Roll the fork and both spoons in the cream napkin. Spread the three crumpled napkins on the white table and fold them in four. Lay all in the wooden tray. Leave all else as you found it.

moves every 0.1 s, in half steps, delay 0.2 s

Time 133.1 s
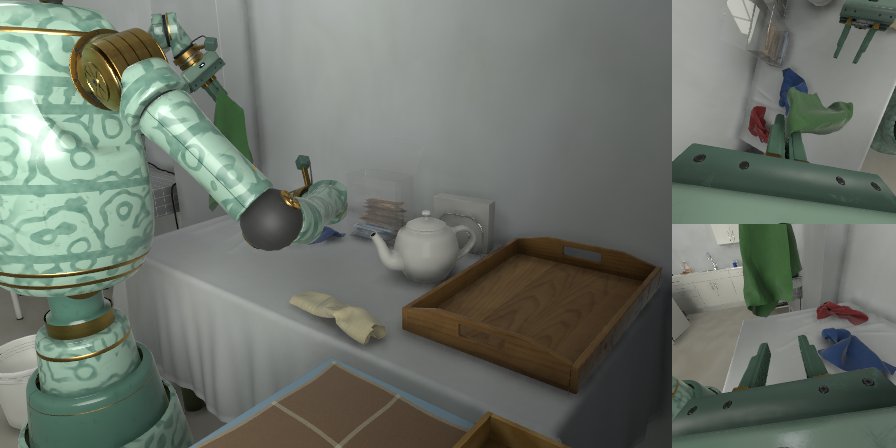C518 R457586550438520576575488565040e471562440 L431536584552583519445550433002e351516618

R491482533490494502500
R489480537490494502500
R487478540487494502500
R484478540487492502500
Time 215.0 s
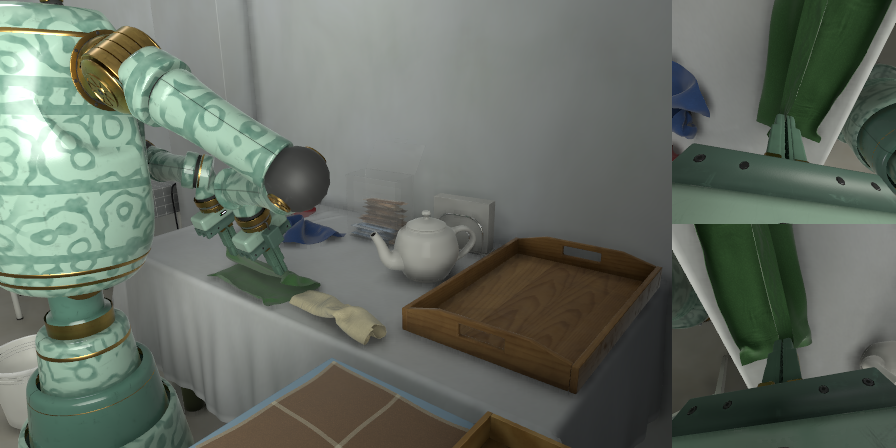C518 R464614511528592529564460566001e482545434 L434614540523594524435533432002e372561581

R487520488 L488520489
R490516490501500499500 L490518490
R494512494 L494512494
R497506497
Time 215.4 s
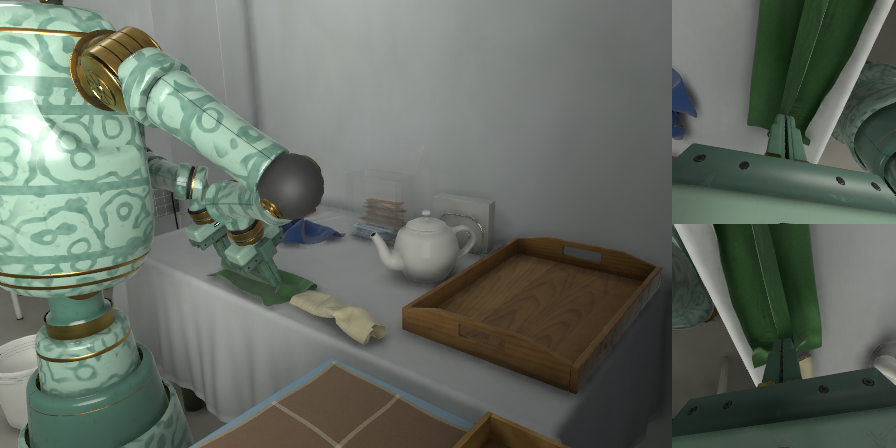C518 R461618508529591530563459566001e480547432 L431619538523594524435534432002e370564579

L499500499
hold
hold
R500500500499500501500 L500502500499500501500
R500502500496500504500 L500504500497500503500
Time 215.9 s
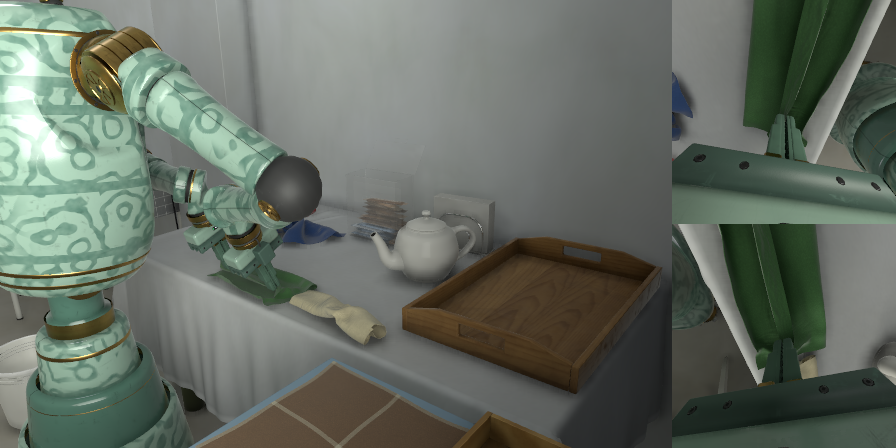C518 R461620507529591530563458566001e479548431 L430620537523594524435534432002e370565578

R499506499492500509500 L500506500493500507500
R497508497488500513500 L499508499490500510500
R497508497485500516500 L500508500487500510500
R499508499485500516500 L500508500486500512500
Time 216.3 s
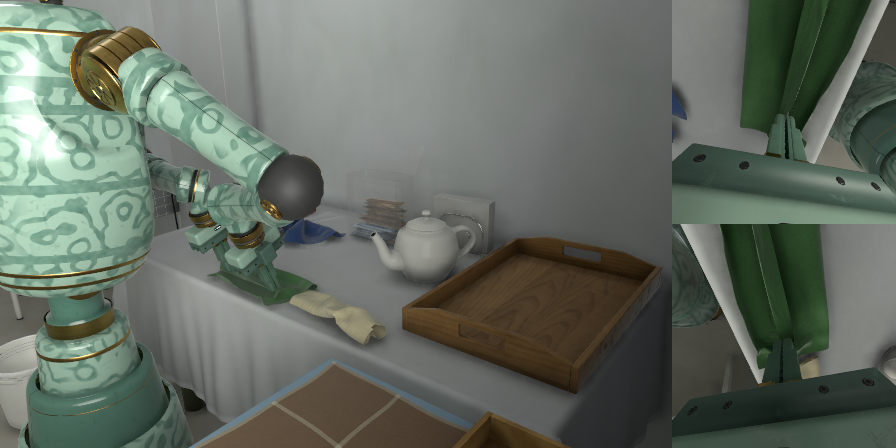C518 R461621507525593526565464567001e480548432 L430621537520596521434529431002e370564578

R499506499483500515500 L500508500486500512500
R500504500485500513510 L499504499487500510510
R500502500488498513500 L499502499490500510500
R499502499489500512519 L500500500492500509521
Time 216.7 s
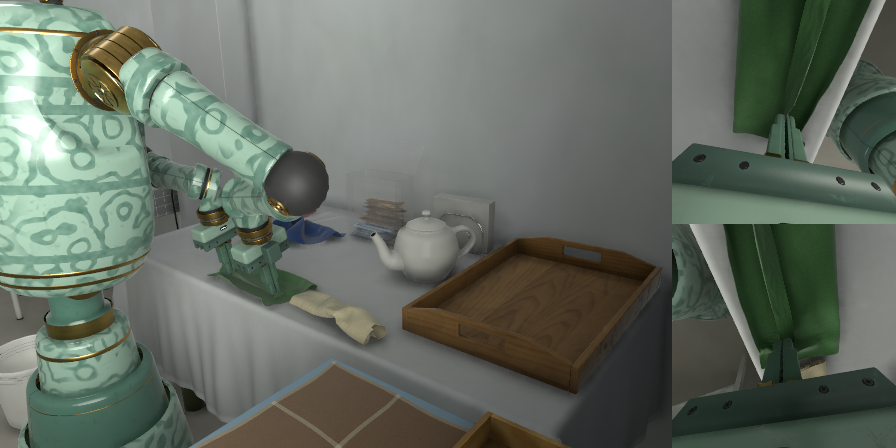C518 R460622507514598515568480570001e481547436 L430623537511599511432516429002e370564579

R500500500489500509500 L500500500492500509500
R500500500489500509511 L500500500490500507512
R499500501490500510500 L500500500492500506500
R499500501492500509512 L499500501494500506511
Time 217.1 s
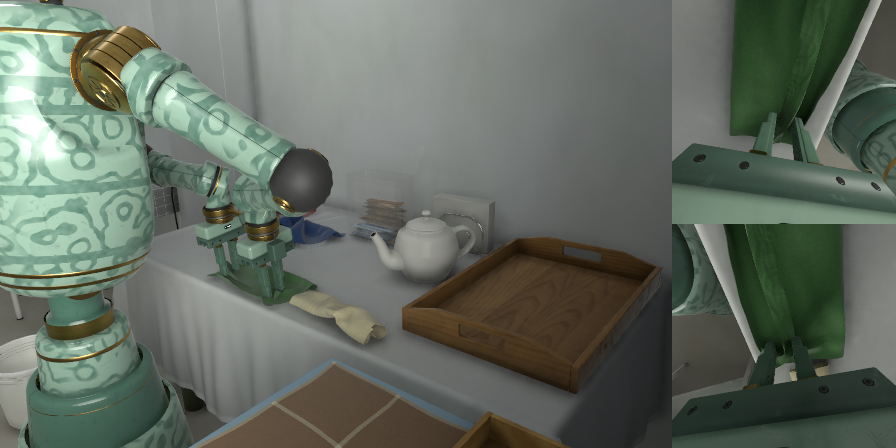C518 R460623507506600506569491572034e483547439 L430623537504600505431507428034e371563579

R499498499493500507500 L499500499494500506500
R501498499496500504500
R500500500
hold
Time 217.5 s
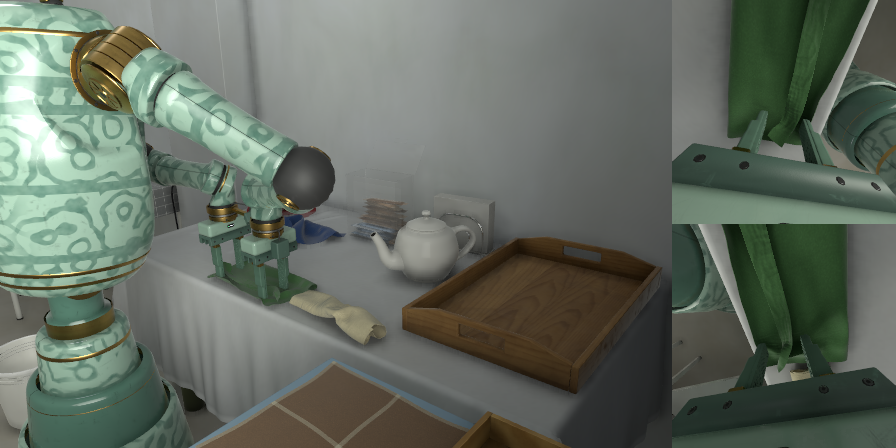C518 R460623507500600501569499572046e484547442 L430624537500600500431500428046e372563579

hold
hold
R500502497 L496502504
R500504497 L489504509
R501504496 L486506512
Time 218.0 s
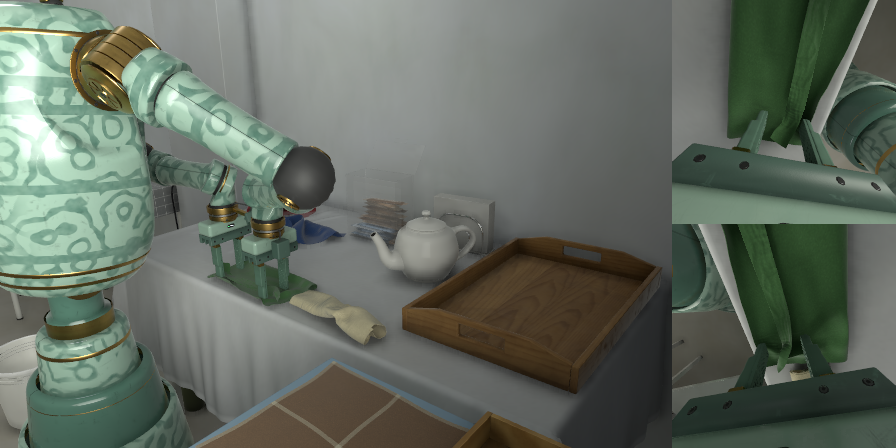C518 R460623507500600500569500572046e484547442 L430624537500600500431500428046e372563579

R501504496 L486506512
R501502496 L490504504
R497500494500500500497 L490500499
R494500492500500500496 L490500496
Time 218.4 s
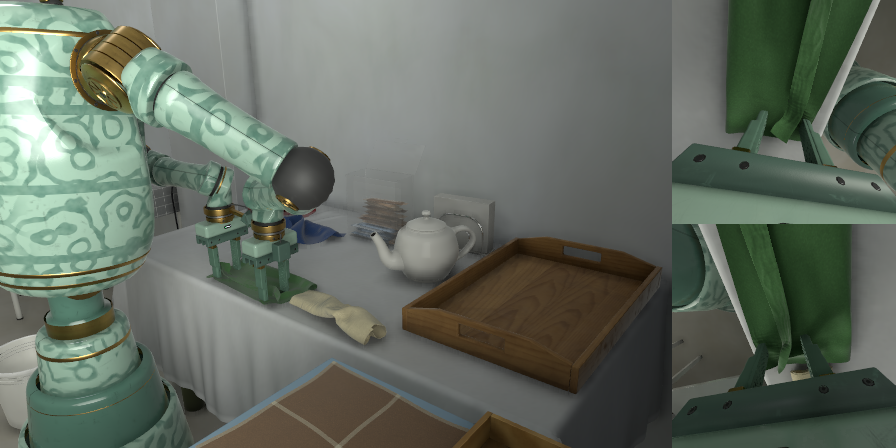C518 R461624506500600500569500572046e484547441 L428625539501600500431500428046e369563581

R491500489 L489500492
R490500487 L486500489
R487500485 L484500488500500500497
R487500482 L483500486
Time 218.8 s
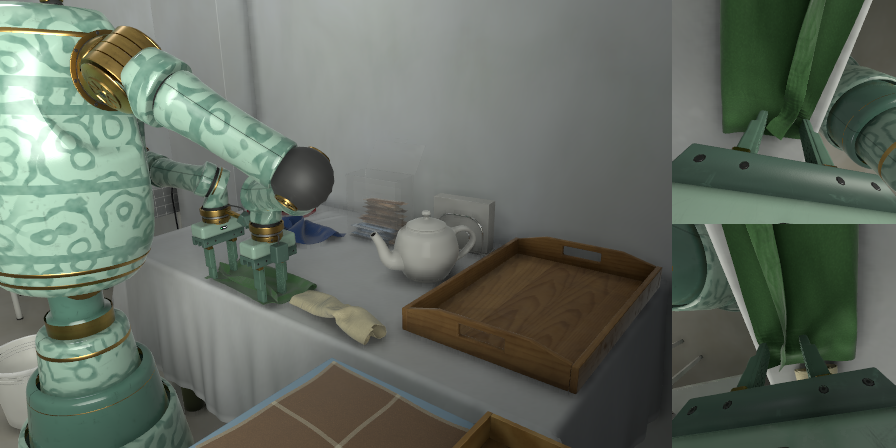C518 R459624504500600500569500572042e483547440 L426625538501600500431500428046e368564582

R487498482 L483500483
R487498482 L483500483
R484500482 L483500483
R484500482 L484500485
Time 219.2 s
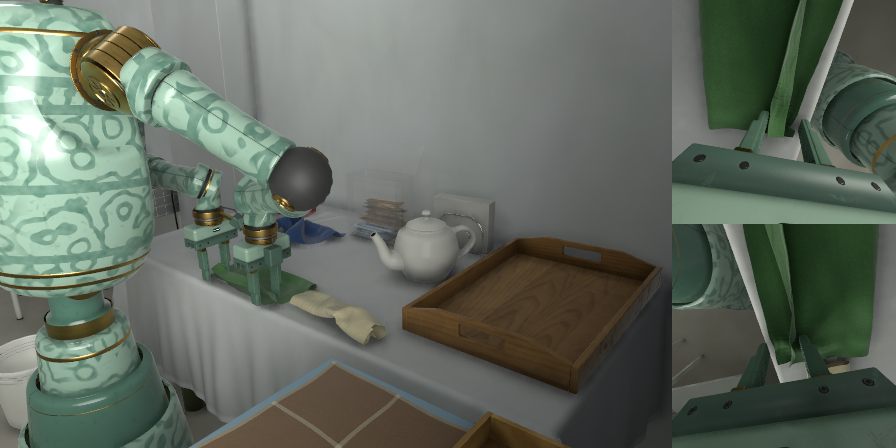C518 R457624501500600500569500572042e483546438 L422625535501600500431501428043e366565581

R485500483 L484498485
R487500485 L486498486
R487498485 L484500488501500501497
R490498487 L487500488
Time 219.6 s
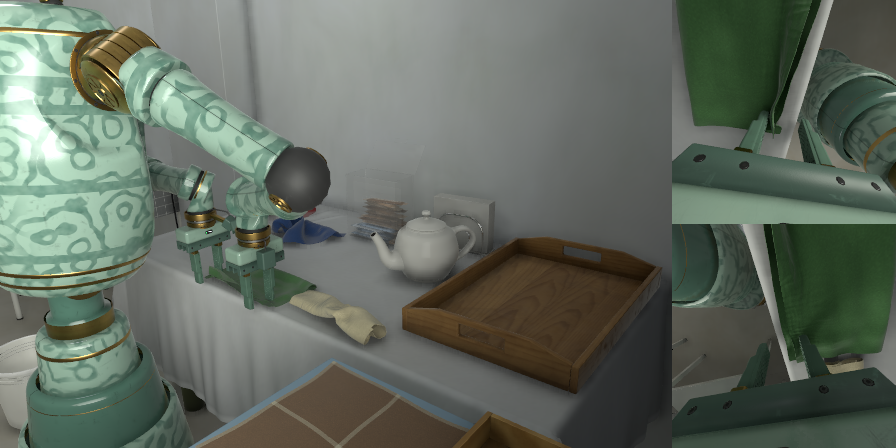C518 R454624497500600500569500572042e482546435 L419625532501600500431501428043e365566581

R491500489500500500497 L490500490
R493500493 L493500493
R496500496 L496500496
hold
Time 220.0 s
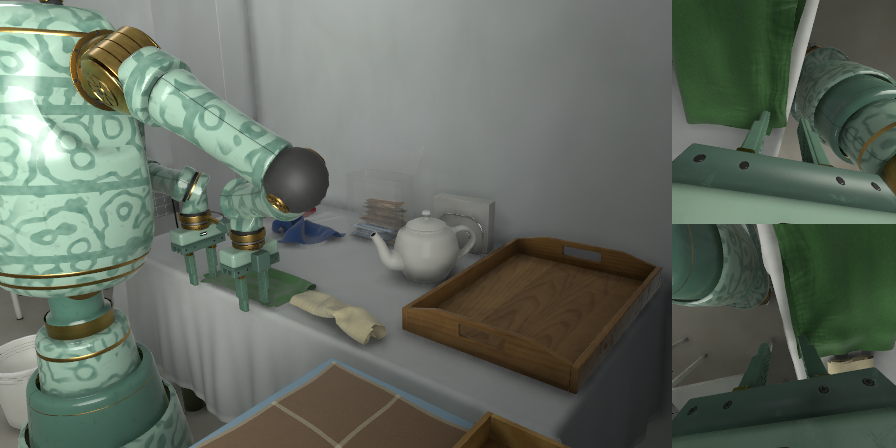C518 R452624494500600500569500572039e482546433 L416625529500600501431501428040e365567580

hold
hold
R500494500 L499494501
R500488500 L499488501
R500480500 L499480501
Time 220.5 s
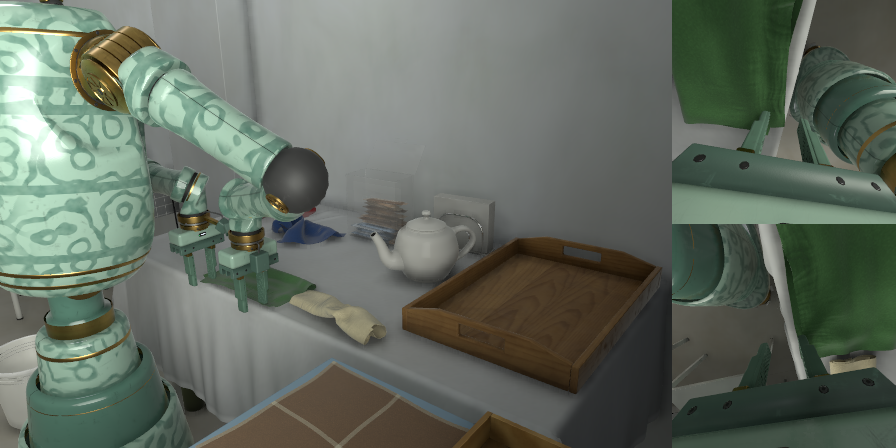C518 R451624494500600500569500572039e481546433 L416625529500600501431500428040e365567580

R501476501 L499476501
R500478503 L499474504
R502482504500502500500 L499474510
R502482510500508500500 L496474521499498501500
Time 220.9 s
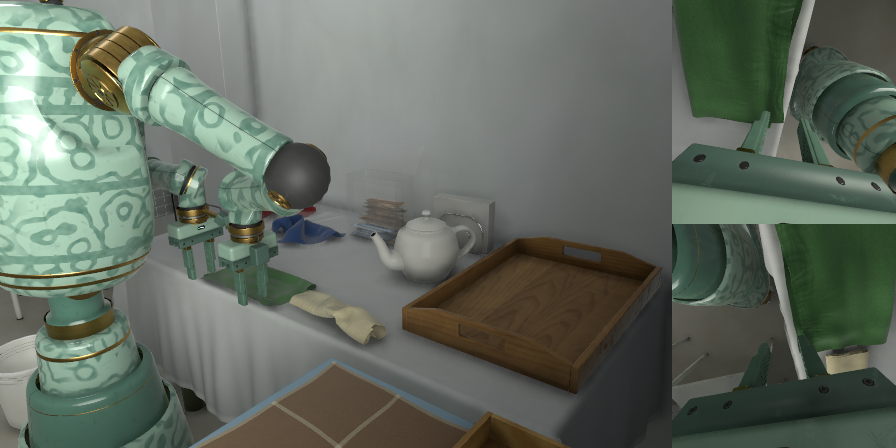C518 R452620494500600500569500572039e482544433 L416621530500600501431501428040e366565581

R502482516499514501500e509496517 L492472534499494501497
R500484523499520499500 L490472548500492500500
R498484528499524499497 L487472560500490500500
R496484533500530500500 L486472567500488500500
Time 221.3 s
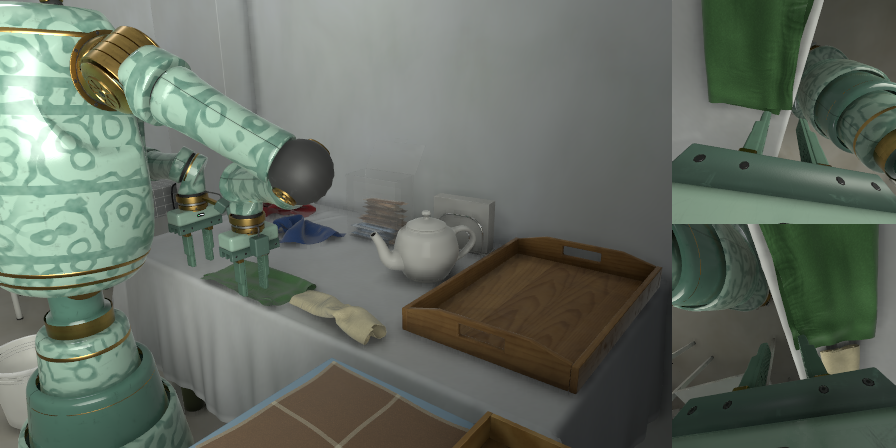C518 R452616497500600500574500567039e484543434 L415615535500600500433500426037e365562586

R497486535500534500500 L489472570500486500500
R497486538500536500500 L493474571500486500500
R495488540500538500500 L494476569500486500497
R494488538500538500500 L499480562500486500497
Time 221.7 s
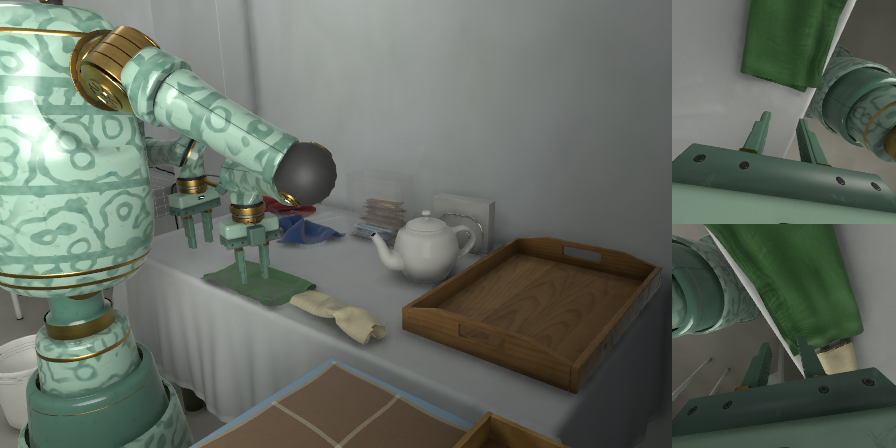C518 R451613504500600500588500548036e484545440 L412609549500600500440500420037e358557596

R489490537500538500500 L507484556501486501500
R489494534500534500500 L514486552501486501500
R489496531500532500500 L520488552500486500500
R485498530500532500500 L524488556500484500500e495488509
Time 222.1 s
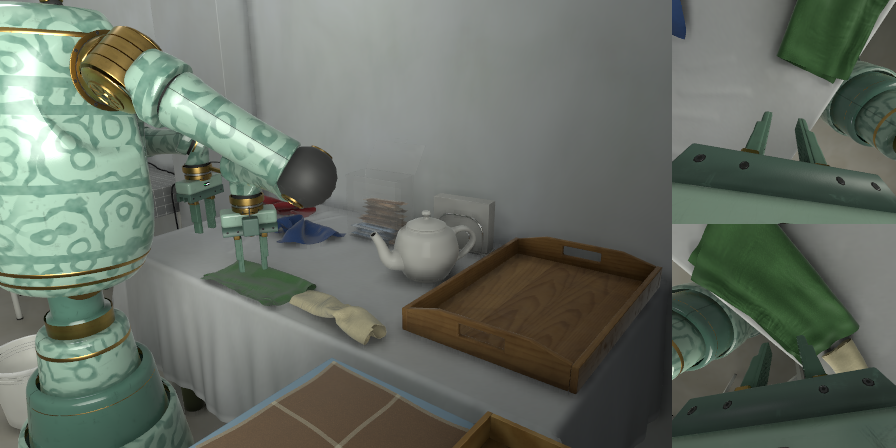C518 R450611512500600500598500522036e484548449 L413605563500600500449500414034e353552603

R482500530500530500497 L525488557500482500500e499490507
R478502532500530500500 L527490556500482500500e503488506
R477504533500532500500 L530490556500484500500e506488506
R472506535500534500500 L529490553501484499500
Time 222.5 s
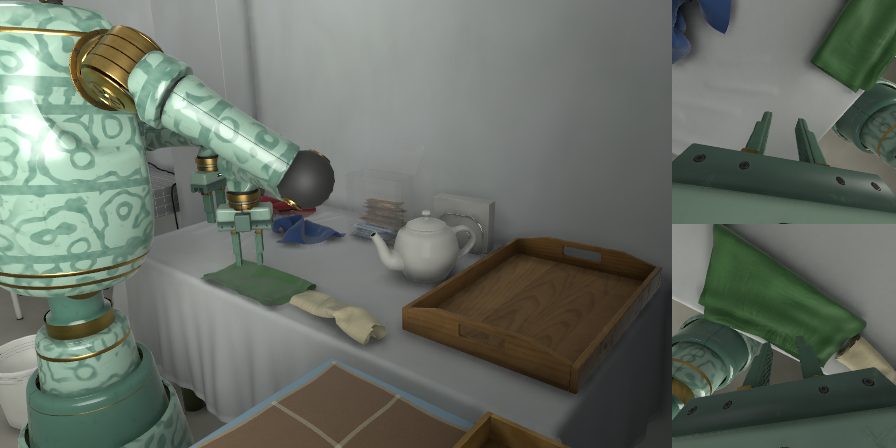C518 R447611519500600500600500499033e483551456 L418603575500600500460500408034e352549605

R471506536500534500500 L528492549501484499497
R470506537500534500500 L524492545501486499500
R470508537501532501500 L519494538500490500500
R470508537501532501500 L516496527500492500500
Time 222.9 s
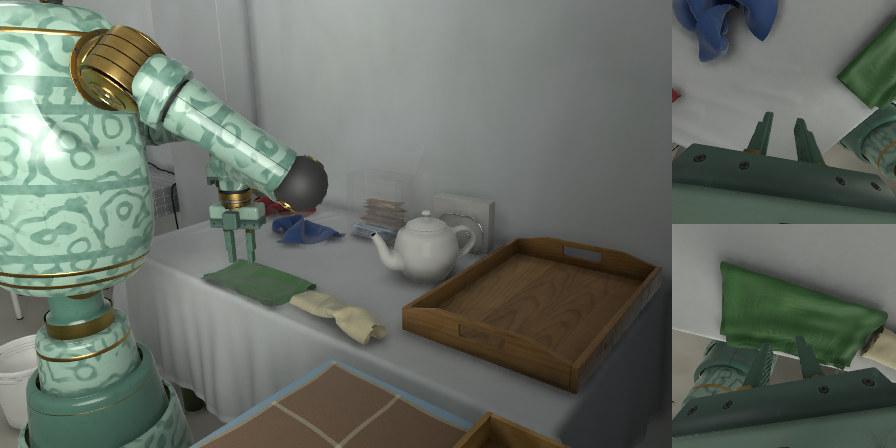C518 R441612527500600499596500474033e480555465 L424601586500600500471500404031e355546606

R471508536500532500500 L512496517501494499500
R471508533500530500500 L506496508
R472508532501528499500
R475506529501526499500 L500500500500500500500
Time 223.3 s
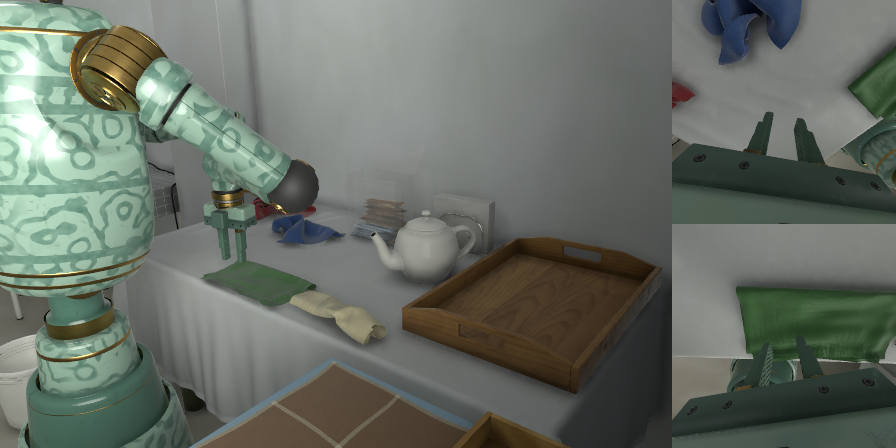C518 R435614534500600499587500452033e476558474 L427601591500600500476500403031e357545606

R478506526500522500497
R481506523501518501497
R483504517501516501500
R489502512500512500500
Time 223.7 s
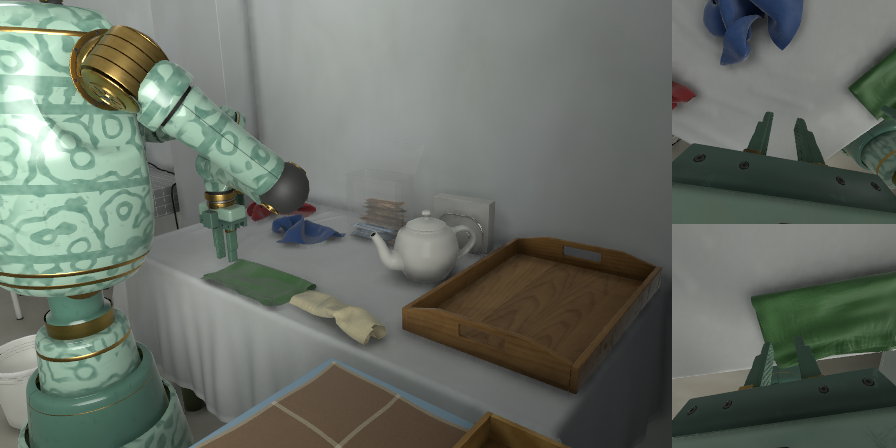C518 R430616541500600500577500436030e472560481 L428601591500600500476500403031e357545606

R493500507500506500500
R497500503
hold
hold
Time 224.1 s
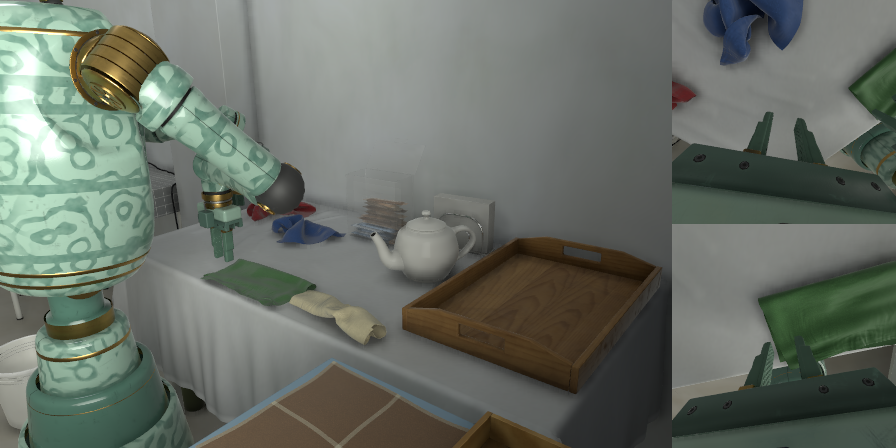C518 R428617543500600500572500431030e469561484 L428601591500600500476500403031e357545606

hold
R503510500
R506520500
R504528498
R504530498
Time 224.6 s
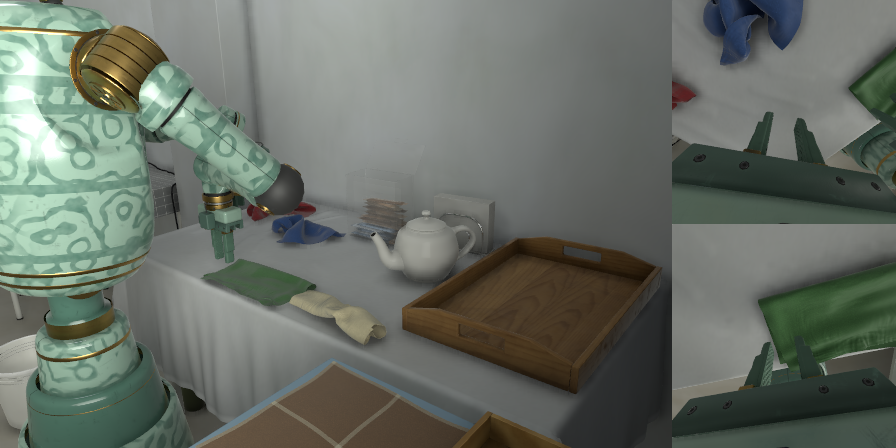C518 R428618543500600500572500431030e469562484 L428601591500600500476500403031e357545606

R503524500
R500516500
R500512500
R500508500
